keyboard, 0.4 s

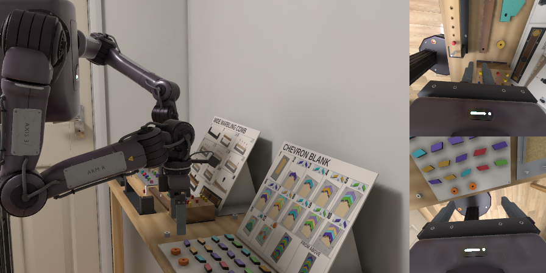R -68 407 1185, 0 100 0, 17 0 -99, 110. L -130 419 1638, 0 100 0, 95 0 33, 20. Base. Camera 531, 0 17 99, 100 1 0

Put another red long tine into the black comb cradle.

L> d69 f6 s17
